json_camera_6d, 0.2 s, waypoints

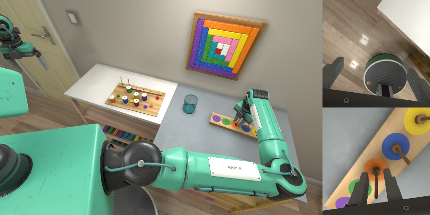R 436 83 844, -2 63 78, 41 71 -57, 26. L -634 -195 733, -2 63 77, 98 -12 13, 110. Base. Camera 753, 2 -63 -77
{"right": {"position": [0.436, 0.083, 0.844], "rotation": [0.911, -0.310, 0.271, 0.412, 0.714, -0.567], "gripper": 0.026}, "left": {"position": [-0.634, -0.195, 0.733], "rotation": [-0.175, -0.764, 0.622, 0.984, -0.122, 0.126], "gripper": 0.110}, "base": [0.000, 0.000, 0.000]}

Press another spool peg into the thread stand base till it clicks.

{"right": {"position": [0.436, 0.062, 0.820], "rotation": [0.911, -0.310, 0.271, 0.412, 0.713, -0.567], "gripper": 0.026}, "left": {"position": [-0.634, -0.195, 0.733], "rotation": [-0.175, -0.764, 0.621, 0.984, -0.123, 0.125], "gripper": 0.110}, "base": [0.000, 0.000, 0.000]}
